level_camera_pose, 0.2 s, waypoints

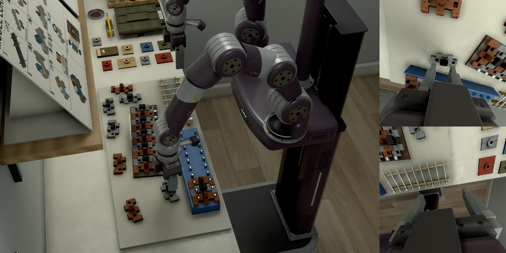R -50 1185 1485, 0 100 0, -22 0 98, 94. L -62 1260 979, 1 100 1, -35 0 94, 34. Base. Camera 1331, 0 72 69, 100 0 0
R488796621500600500478500598094 L484815495501600501465500594034 B500500500

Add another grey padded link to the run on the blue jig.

L483817495501600500465500594034
